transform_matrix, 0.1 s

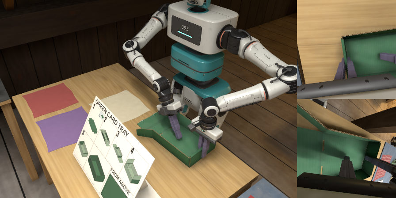R 375 236 29, 0 53 -85, -6 85 53, 0. L 370 381 28, 0 0 -100, 5 -100 0, 8. Base. Camera 1053 871 920, -50 -64 -59, -79 62 0
right matrix: -0.998 -0.060 -0.002 0.375 -0.052 0.845 0.532 0.236 -0.030 0.531 -0.847 0.029; gripper: 0.000
left matrix: 0.999 0.051 0.004 0.370 0.051 -0.999 0.003 0.381 0.004 -0.003 -1.000 0.028; gripper: 0.008
base: 0.000 0.000 0.000

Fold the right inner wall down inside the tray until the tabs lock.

right matrix: -0.993 -0.113 0.046 0.371 -0.065 0.807 0.587 0.244 -0.103 0.580 -0.808 0.051
left matrix: 0.999 0.050 -0.003 0.373 0.050 -0.999 0.000 0.379 -0.003 0.000 -1.000 0.025; gripper: 0.000
